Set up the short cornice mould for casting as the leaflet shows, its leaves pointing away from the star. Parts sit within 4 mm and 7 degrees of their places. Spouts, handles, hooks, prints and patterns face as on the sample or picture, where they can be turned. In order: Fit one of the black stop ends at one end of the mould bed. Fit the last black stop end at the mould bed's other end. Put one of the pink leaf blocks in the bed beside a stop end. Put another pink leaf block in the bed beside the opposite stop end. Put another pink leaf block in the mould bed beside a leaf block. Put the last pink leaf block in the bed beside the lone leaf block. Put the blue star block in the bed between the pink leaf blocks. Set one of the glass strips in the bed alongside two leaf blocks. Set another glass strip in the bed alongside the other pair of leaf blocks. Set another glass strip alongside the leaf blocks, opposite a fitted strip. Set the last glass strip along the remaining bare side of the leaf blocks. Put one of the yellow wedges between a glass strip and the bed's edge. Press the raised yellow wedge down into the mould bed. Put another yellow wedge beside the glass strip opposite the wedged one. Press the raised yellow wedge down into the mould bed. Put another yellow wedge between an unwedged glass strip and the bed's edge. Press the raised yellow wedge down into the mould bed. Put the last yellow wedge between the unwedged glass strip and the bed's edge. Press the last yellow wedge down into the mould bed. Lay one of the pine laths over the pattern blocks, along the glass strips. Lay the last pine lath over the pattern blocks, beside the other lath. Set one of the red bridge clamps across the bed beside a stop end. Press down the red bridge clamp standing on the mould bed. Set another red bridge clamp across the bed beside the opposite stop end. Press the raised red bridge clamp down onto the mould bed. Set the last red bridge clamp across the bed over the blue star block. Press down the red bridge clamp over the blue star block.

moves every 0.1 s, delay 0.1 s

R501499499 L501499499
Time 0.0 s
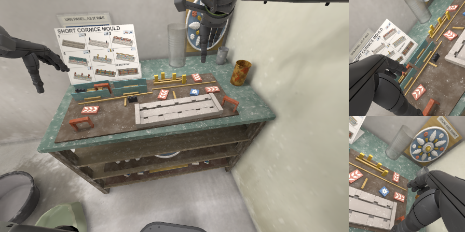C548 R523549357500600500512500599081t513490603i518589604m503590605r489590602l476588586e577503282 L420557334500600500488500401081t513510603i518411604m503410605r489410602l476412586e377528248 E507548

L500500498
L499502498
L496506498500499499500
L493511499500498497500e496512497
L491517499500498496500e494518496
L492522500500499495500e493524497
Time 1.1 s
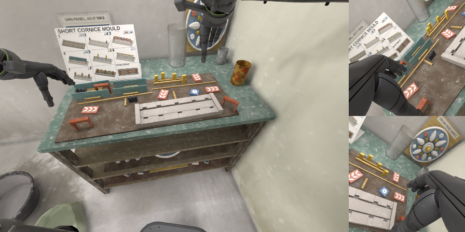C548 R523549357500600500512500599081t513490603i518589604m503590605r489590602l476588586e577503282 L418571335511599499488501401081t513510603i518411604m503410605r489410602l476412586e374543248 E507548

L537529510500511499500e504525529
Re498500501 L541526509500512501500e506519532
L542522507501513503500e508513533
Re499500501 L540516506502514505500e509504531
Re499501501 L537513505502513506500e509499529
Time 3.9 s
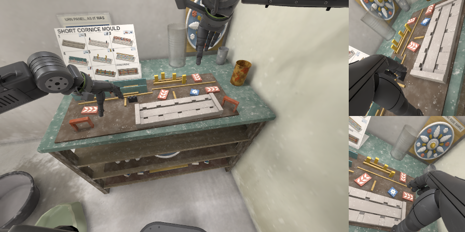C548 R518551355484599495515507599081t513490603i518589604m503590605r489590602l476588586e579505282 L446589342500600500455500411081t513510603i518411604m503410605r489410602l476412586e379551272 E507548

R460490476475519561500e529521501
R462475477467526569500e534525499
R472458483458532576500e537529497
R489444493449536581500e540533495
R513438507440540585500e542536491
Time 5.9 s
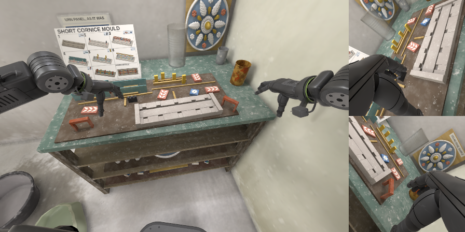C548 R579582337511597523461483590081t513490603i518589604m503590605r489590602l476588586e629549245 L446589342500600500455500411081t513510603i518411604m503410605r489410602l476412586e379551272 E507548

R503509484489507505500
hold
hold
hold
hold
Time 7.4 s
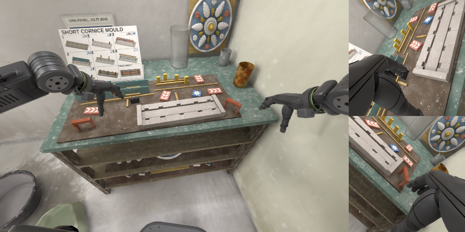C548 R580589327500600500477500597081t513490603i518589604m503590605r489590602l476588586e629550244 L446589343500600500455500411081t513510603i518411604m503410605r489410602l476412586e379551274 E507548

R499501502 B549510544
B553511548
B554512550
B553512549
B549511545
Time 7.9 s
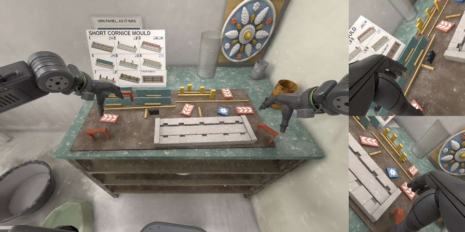C548 R580589326500600500477500597081t513490603i518589604m503590605r489590602l476588586e629550242 L446589342500600500455500411081t513510603i518411604m503410605r489410602l476412586e379551272 E507548

B543509539
B534507531
B523504521
B511502511
hold
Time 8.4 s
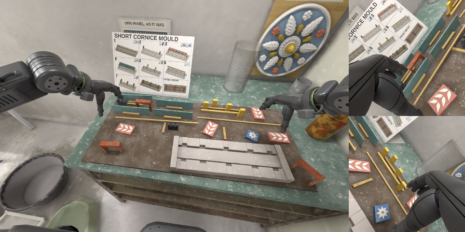C549 R580589325500600499477501597081t513490603i518589604m503590605r489590602l476588586e629550242 L446589341500600500455500411081t513510603i518411604m503410605r489410602l476412586e379551270 E507548

hold
hold
hold
hold
hold
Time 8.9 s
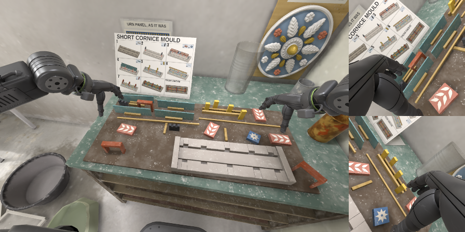C548 R580589326500600500477500597081t513490603i518589604m503590605r489590602l476588586e629550242 L446589342500600500455500411081t513510603i518411604m503410605r489410602l476412586e379551272 E507548

hold
hold
E493509
E480524
E471534
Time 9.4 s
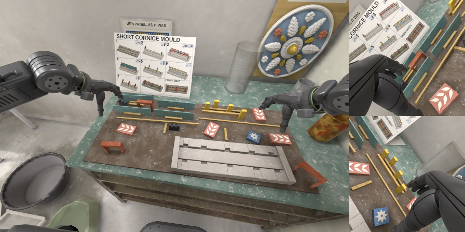C549 R580589326500600500476500597081t513490603i518589604m503590605r489590602l476588586e629550243 L446589342500600500456500410081t513510603i518411604m503410605r489410602l476412586e379551271 E506548

E475530
hold
hold
hold
hold
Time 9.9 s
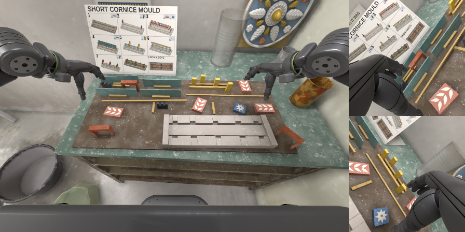C556 R569587336500600500466500594081t513490603i518589604m503590605r489590602l476588586e627548258 L434586337500600500465500406081t513510603i518411604m503410605r489410602l476412586e375548260 E500556

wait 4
Ri501500500r500487501l500496502
Ri502500500m501500500r500463494l502476506
Rm502500500r502447471l505451493
Rr502459455l506450469
Rr502481461l504471462
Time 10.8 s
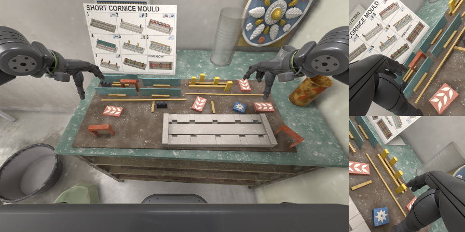C556 R569586336500600500466500594081t513490603i520589604m505590605r490543586l479550588e627547258 L434586337500600500466500406081t513510603i518411604m503410605r489410602l476412586e375548259 E500556

Rl501494472
Rl500501488
Rt500501500i500496501m500498500r500500498l500500495
R494501500500501500500t500507501i500490501m500493500 L497501491500504500500
R486503500500502500500t500511501i500486501m500488500 L493502480500509500500
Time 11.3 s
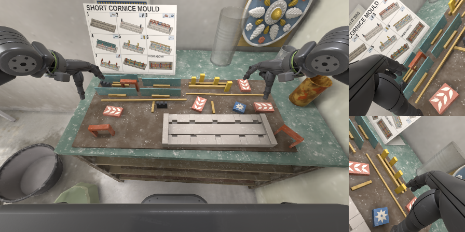C556 R569586336500600500466500594081t513490603i520587605m505589605r491534556l482533551e627547258 L434586337500600500465500406081t513510603i518411604m503410605r489410602l476412586e375548259 E500556

R475506501500503500500t500515501i500488500m500488500 L487504467500515500500
R465508502500504500500t500513500i500489500m500488500 L483506458500520500500
R457510503500505500500t500512500i500489500m500488500 L481508453500522500500
R453511504501506500500t500513500i500489500m500488500 L481510452500523500500
R452512504501506500500t500513500i500488500m500488500 L484512459500520500500
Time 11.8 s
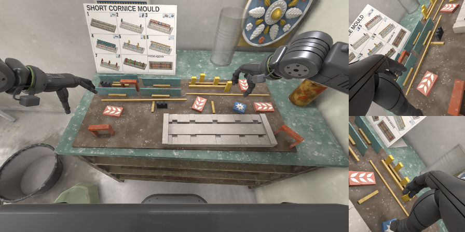C556 R555590338500600499472501596046t513509604i520567606m505570605r491534556l482533550e623547268 L427589321500600500443500418081t513510603i518411604m503410605r489410602l476412586e372550244 E500556

R451512503501506500500t500511500i500495500m500489500e471499544 L488515468499515499500
R452512504500506500500t500503500i500495500m500495500 L493512481499509499500
R452512504500506501500t500503500m500496500e465496541 L497507490
R452513504500506501500t500505499i500495499m500497499e460491540
R451512503501506501500t500501500i500499500m500499500e457485538
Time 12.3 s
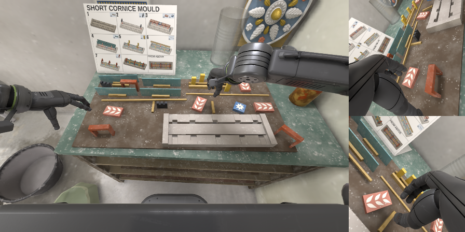C556 R536595340500600499480501598026t513520605i520558606m505558605r491534556l482533550e611547287 L423594311500600500429501429081t513510603i518411604m503410605r489410602l476412586e372550230 E500556

R452511503501506500500t500501500m500499500e452481536
R452511503501506500500t500499500e448479533
R453512504501506500500e444478529
R452512504500506500500e441478525
R453512503500506500500e440480520
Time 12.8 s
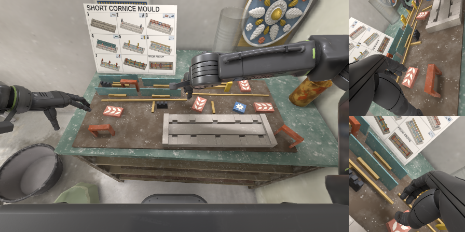C556 R512602342500600500490500600022t513522604i520556606m505556605r491534556l482533550e590539303 L423594311500600500429500429081t513510603i518411604m503410605r489410602l476412586e372550230 E500556

R454511503500506501500e441487516
R457512503501506501500e446499513
R461514503501506501500e454507510
R470515502
R480514501
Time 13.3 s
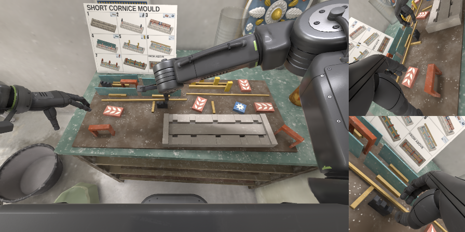C556 R493607344500600500500500600022t513522604i520557606m505556605r491534556l482533550e565535310 L424594311500600500429500429081t513510603i518411604m503410605r489410602l476412586e372550230 E500556

R490510500500501500500
hold
hold
hold
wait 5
R502507499501501501500
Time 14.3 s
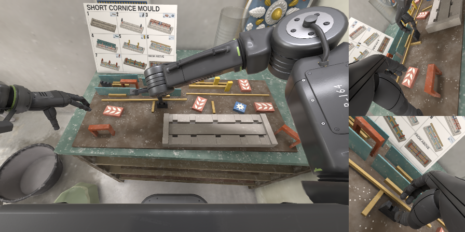C556 R489611344500600500501500600022t513522604i520557606m505556605r491534556l482533550e559538311 L424594311501600500429500429081t513510603i518411604m503410605r489410602l476412586e372550230 E500556

R502514499
R502518499
R501516500
R501511499
hold
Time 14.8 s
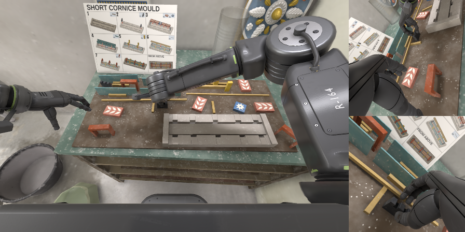C556 R489617344499600500502500600022t513522604i520557606m505556605r491534556l482533550e559542312 L424594311501600500429500429081t513510603i518411604m503410605r489410602l476412586e372550230 E500556

hold
hold
Rt500502500i500496500m500497500
Rt500504500i500494500m500495500
Ri500494500m500495500
Rt500504500i500494500m500495500
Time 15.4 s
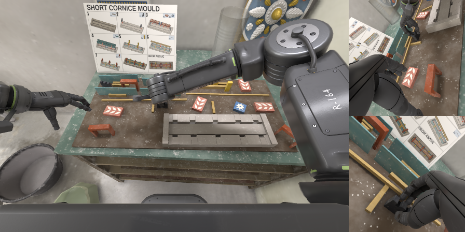C556 R489618344499600501502500600019t513523604i520555606m505555605r491534556l482533550e558543312 L424594311501600500429500429081t513510603i518411604m503410605r489410602l476412586e372550230 E500556

Rt500503500i500494500m500495500
Rt500503500i500494499m500495500
Rt500499500i500496500m500495500
Rt500503499i500497499m500499499
Rt501510497i499495498m500497498r500500498l501500499
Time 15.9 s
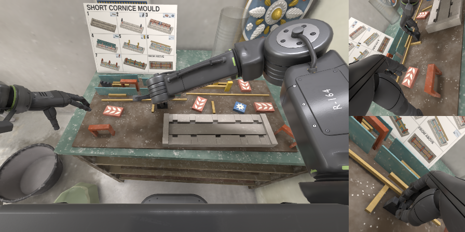C556 R489617344499600501502499600009t513526605i520547606m505548606r491534556l482533550e558543312 L424594311501600500429500429081t513510603i518411604m503410605r489410602l476412586e372550230 E500556

Rt501517495i498494497m500496497l501500498
R501498499t502516495i498493497m500494497r500500497
R501488499t502515495i498492497l501500498
R504478498500498500500m499493497r500500498l501500498e505485498
R518476495500492500500r500500498e523480495
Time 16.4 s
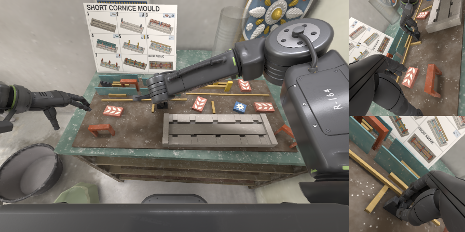C556 R489617344499600501502499600007t513528604i520547606m506548605r492534553l482533548e559542312 L424594311501600500429500429081t513510603i518411604m503410605r489410602l476412586e372550230 E500556

R532480490500485500500r500500498l500500498e542481491 L501499499
R543487486500480500500e554487487
R547492485500478500500r500500498l500500498e560488482
R548495485500478500500
R548497484499478500500
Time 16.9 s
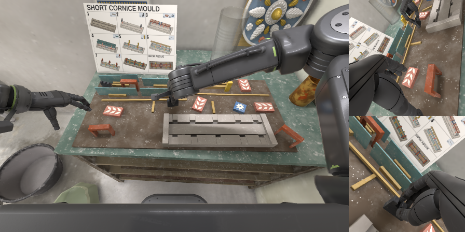C556 R502609340499600501480499598006t513528604i520547606m505547605r492533550l482533545e576535307 L424594311501600500429500429081t513510603i518411604m503410605r489410602l476412586e372550230 E500556

R547496484499478499500r500501498l500501499
R547497484499478499500
R547497485500477500500e551500462
R547497485500477500500e551508458
R547497485500478500500e549514455
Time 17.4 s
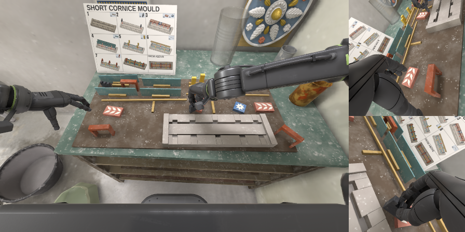C556 R523608334500600500448500586006t513528604i520547606m505547605r492534548l482534544e601533294 L423594311501600500429500429081t513510603i518411604m503410605r489410602l476412586e372550230 E500556

R547496485499478500500r500501499l500501499e543518454
R547496485499478500500e539520452
R547497486500477500500e532519454
R547497486500477500500
R547497486500477499500r499501500
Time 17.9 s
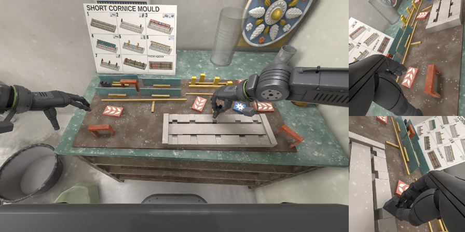C556 R543607327500600500423500563006t513528604i520547606m505547605r492535547l482535543e620541273 L423594311501600500429500429081t513510603i518411604m503410605r489410602l476412586e372550230 E500556

R547497485499477499500
R546497484499477500500
R546496484499477500500
R546496484500477500500
R547498485500477500500
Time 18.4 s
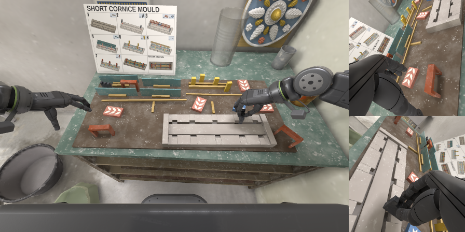C556 R562606322500600501407499537006t513528604i520547606m505547605r491536547l482535543e628547256 L423594311501600500429500429081t513510603i518411604m503410605r489410602l476412586e372550230 E500556

R545500485499478499500
R538505487499481499500
R529508491499486499500
R517508494499491499500
hold
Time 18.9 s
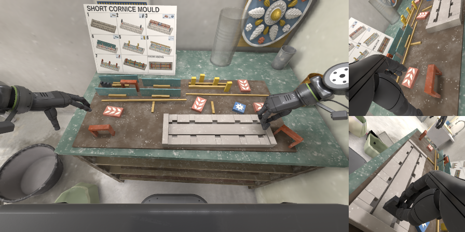C556 R580606316499600501400499506006t513528604i520547606m505547605r491536547l482535543e629550249 L423594311500600500429500429081t513510603i518411604m503410605r489410602l476412586e371550230 E500556

hold
hold
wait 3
R499499500
hold
hold
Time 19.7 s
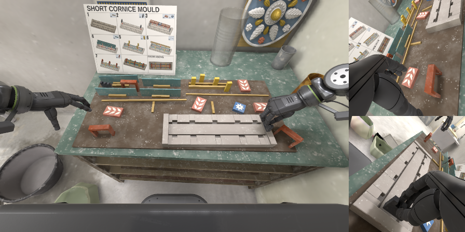C556 R583608315500600500400500500006t513528604i520547606m505547605r491536547l482535543e629550249 L423594311500600500429500429081t513510603i518411604m503410605r489410602l476412586e372550230 E500556

hold
R500502499500501503500
R501504499500502505500
R501505499500502507500
R501505499500501507500
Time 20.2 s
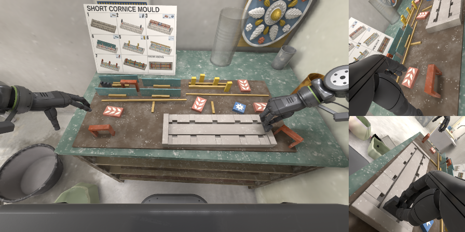C556 R583609315496600500400496502006t513528604i520547606m505547605r491536547l482535543e629550249 L423594311500600500429500429081t513510603i518411604m503410605r489410602l476412586e372550230 E500556

R501508499
R501511499
R501511499
R501507499
R501503499
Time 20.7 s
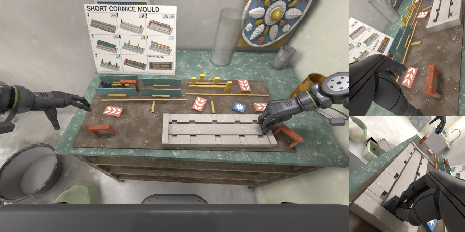C556 R583612315491600500400491502006t513528604i520547606m505547605r491536547l482535543e629551249 L423594311500600500429500429081t513510603i518411604m503410605r489410602l476412586e372550230 E500556

hold
hold
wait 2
Li499500500m500506500r500501500
Li498500500m500528495r500517501l501507503
Li496500500m501547477r501544490l503531505
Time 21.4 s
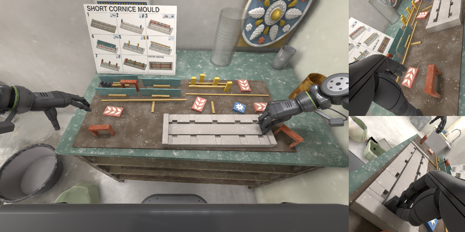C556 R584613315491600500400491502006t513528604i520547606m505547605r491536547l482535543e629551249 L423594311500600500429500429081t513510603i517411604m503414605r489411602l476412586e372550230 E500556

Li496500500m502544463r502553464l506551489
Lm503524466r502537456l505546464
Lr501513465l504523460
Lm500503493l501504475
Lm500501496r500500496l500500494
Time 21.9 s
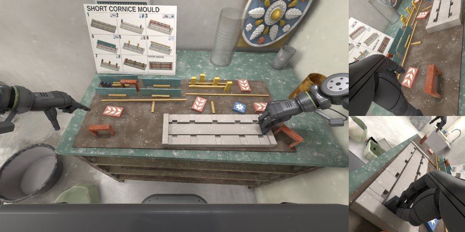C556 R584613315491600500400491502006t513528604i520547606m505547605r491536547l482535543e629551249 L423594311500600500429500429060t513511603i513412604m505463566r491466559l482468554e372550230 E500556

Rt501510497i499493498m500495498 L500500501t500498501i500503501m500500497r500500498l500500498
R500501499t500504499i500498499m500498499 L500501509500495500500t500492501i500509501
Rt500499500i500501500m500501500 L500502518500489500500t500489501i500512501
Rt500499500i500502500 L500503527500483500500t500488501i500510500
Rt500498500i499502500m500502500 L499504533500480501500
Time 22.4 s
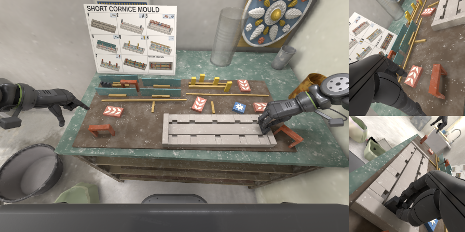C556 R584613315491600500400491502009t513527604i520548606m505548605r491536547l482535543e629551249 L423595315501600500435500424047t513503604i513424607m505463563r491466556l482467551e371550233 E500556

Rt500498500i499502500m500503500 L499504535501478501500i500499499
R500498499t500494500i500507500m500507500r500499501l500500501 L499504535501477500500t500501499i500499500
R500489499500501500500t500495500i500508500m500507500r500499504l501498502 L500503534501477500500t500496500i500511499m500500499r500500499l501500499
R499480498500502500500t500498500r500499503l501498504 L500503534501478500500t500501500i500501500r501500500l501500500
R494475497500508499500r500499506l500499503 L500504533501478500500t500499500i500499500
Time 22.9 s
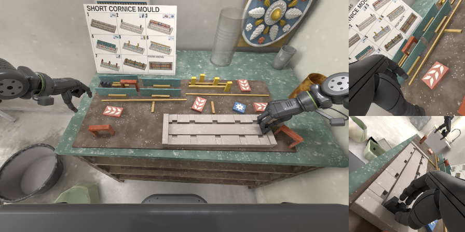C556 R584612315491600500400491503022t512521604i520555606m505556605r491535549l482534544e629551249 L423597330500600499464499407036t513495605i513431605m505463562r491466555l482467550e372551246 E500556

R488476496500515499500i500500499l500500502 L499504532501477500500i500499500
R484479495500519498500r500500504l500500501 L499504531501477500500t500499500i500499500m500500501r499500500
R482481494500521498500l501500501 L499504531501477501500t500499499r499500500
R483482494499521498500l500500501 L499504530501477501500e511500534
R483483494499521498500l500500501e500505486 L499504529501477501500e513498533
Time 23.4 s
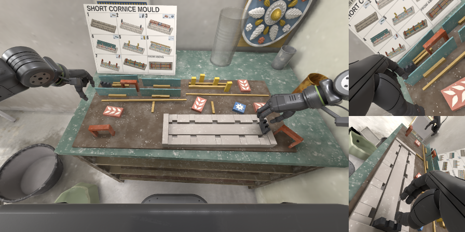C556 R578602313495600502404494527022t513522604i519556605m505557605r491534555l482533548e630552241 L423599345501600500497500400037t513495605i513428606m505463563r491466556l482467550e375552260 E500556

R483484494499521498500l500500501e499506489 L500504528501478500500
R482485494499522498500l501500501e500505490 L500504527501478500500
R482485494499522498500l501500501e499503494 L499504525501478500500
R483487495499521499500 L499504523500478501500
R484491495499519499500l500500501 L499504522500478501500
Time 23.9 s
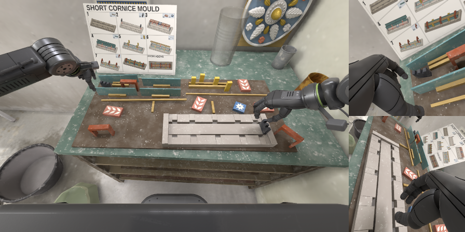C556 R571595311499600501418498557022t513522604i519556605m505557605r491534555l482533549e630553236 L423601357501600500531500405037t513495604i513427606m505463563r491466556l482467550e381551274 E500556

R486496496499517499500 L500504521500478501500e519500528
R491498497499511500500 L500505519501477500500e519495527
R496499498500506500500 L500505516501477500500e520492526
Re500499500 L500504513501478500500e521489524
L500504511500478501500e522486523
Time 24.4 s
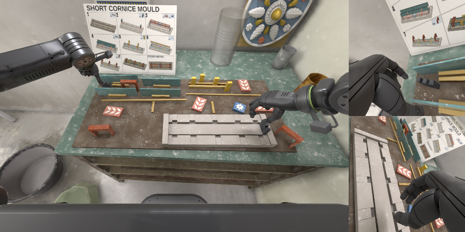C556 R566594310500600500429500571022t513522604i519556605m505557605r491534555l482533550e630553237 L422603365501600500559500419037t513495604i513427606m505463563r491466556l482467550e389551286 E500556

L499504510500478501500e524482523
L499504509500478501500e526478522
L498504508500478500500e527478521
L499504507500478500500e529479520
L499505507500478500500e530486520
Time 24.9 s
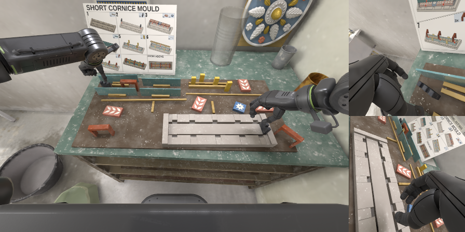C556 R566593310500600500430500571022t513522604i519556605m505557605r491534555l482533550e630553236 L422606370500600500584500446037t513495604i513427606m505463563r491466556l482467550e400542295 E500556

L499507507501478501500e531490519
L499510507501480501500e529496517
L499511506501484500500e525500515
L499509503500490500500
hold
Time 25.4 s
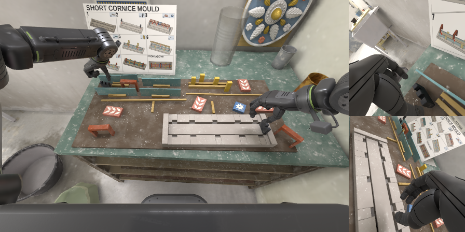C556 R566593310500600500430500571022t513522604i519556605m505557605r491534555l482533550e630553236 L422610374500600500596500473037t513495604i513427606m505463563r491466556l482467550e412538303 E500556

hold
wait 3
L499500499
L498501499
hold
L499500499
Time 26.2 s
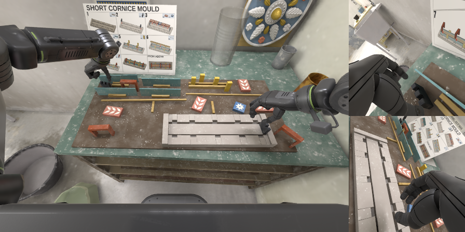C556 R566593310500600500430500571022t513522604i519556605m505557605r491534555l482533550e630553236 L421611374500600500597500475037t513495604i513427606m505463563r491466556l482467550e414539304 E500556

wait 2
L500507499e505502503
L500515499e508502504
L500520499e509505505
L500519499
L500513499
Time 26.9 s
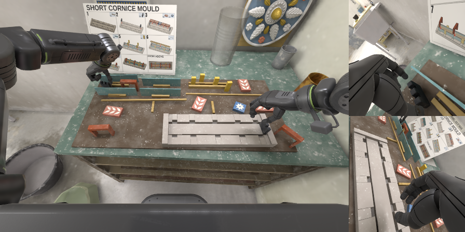C556 R566593310500600500430500571022t513522604i519556605m505557605r491534555l482533550e630553236 L422615374500600500597500475037t513495604i513427606m505463563r491466556l482467550e415539305 E500556

hold
L500501499
hold
hold
Lt500494500i500504500
hold
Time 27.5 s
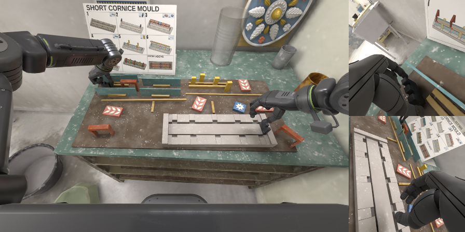C556 R566593310500600500430500571022t513522604i519556605m505557605r491534555l482533550e630553236 L422618374500600500597500475037t513495604i513427606m505463563r491466556l482467550e416541305 E500556

Li500504500
Lt500495500i500504500
Li500505500
Lt500496500i500505500
Lt500499500i500502500
Lt500493499i500507499m500500498r500500499l500500499
Lt500487498i501512498m500500497r500500497l500500498
Lt500486498i501513498
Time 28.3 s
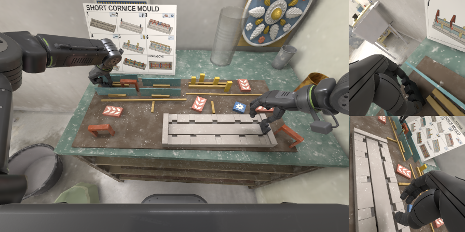C556 R566593310500600500430500571022t513522604i519556605m505557605r491534555l482533550e630553236 L422618374500600500597500475026t513487604i513434606m505463562r491466555l482467550e416541305 E500556

L499493499t501485498i502514498m500500497l501500498
L499483499m500500497r500500498l501500498
L503470496500502500500r500500498
L511459490499505500500i501515497m500500497r500500498l500500498e493472490
L521460482500510500500e495464489
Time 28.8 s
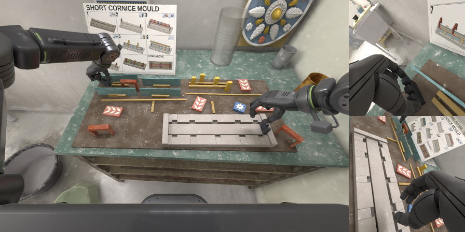C556 R566593310500600500430500571022t513522604i519556605m505557605r491534555l482533550e630553236 L422612373500600500597500474025t513486604i513435606m505463557r492467552l483467547e415538304 E500556

L532472474500516500500m500500498r500500498l500500498e496465488
L539486469500520500500m500500498r500500498e496474489
L543495466499522500500e497482491
L544499465499522499500m500500498r500499498l500499498e499486494
L544500465499522499500
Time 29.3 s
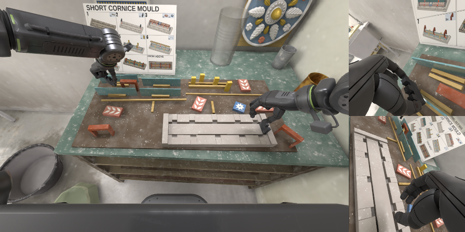C556 R566593310500600500430500571022t513522604i519556605m505557605r491534555l482533550e630553236 L435603363499600501588501453025t513486604i513435605m505463554r492467549l482467545e412525299 E500556

L544500464499522499500
L544500464499522500500
L544500465500522500500
L544500465500522499500m500499499r500499499l500499500e512492502
L545501465499523499500
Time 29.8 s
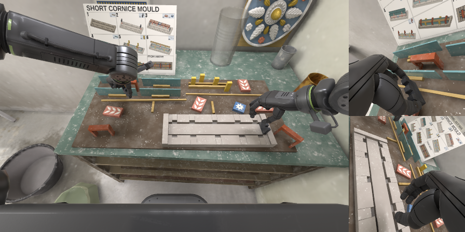C556 R566594310500600500430500571022t513522604i519556605m505557605r491534555l482533550e630553236 L457603347499600501565501424025t513486604i513435605m505463553r492466548l482466543e414521298 E500556

L545500465499523499500
L544500465499523500500
L544500465500522500500e521495507
L544500465500522499500e530488505
L544500465500522499500e535483504
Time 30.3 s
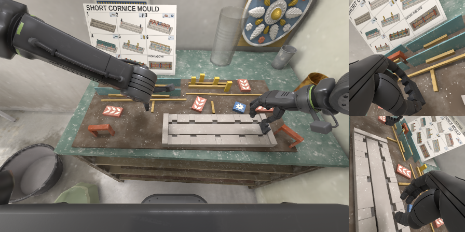C556 R566593310500600500430500571022t513522604i519556605m505557605r491534555l482533550e630553237 L477603332499600501536501407025t513486604i513435605m505462552r492465547l482465543e421518300 E500556

L544502465499522499500e536487504
L543505465499522500500
L537510470499519500500
L526516478499514499500e519517512
L515515487500509499500e510519511
